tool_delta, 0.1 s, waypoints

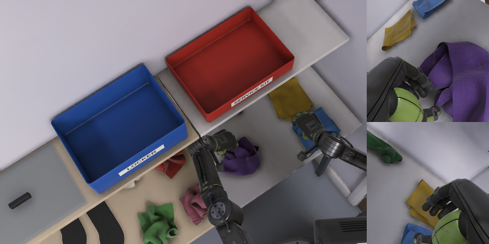R 256 1826 684, -10 97 22, -45 -24 86, 37, tips 15 21 125, 21 73 126, 4 73 125, -12 73 122, -28 75 109. L -13 1891 631, 1 100 -1, -84 0 -54, 21, tips 15 -29 124, 21 -65 125, 4 -65 125, -12 -65 121, -27 -68 109. Base. Camera 1932, -9 92 37, 100 10 0

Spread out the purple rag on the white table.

R500500500500500500499t500501500i500500500m500500500r500500500 L500502499500499500499t500500500i500501499m500500500r500500500l500501500 B500500500
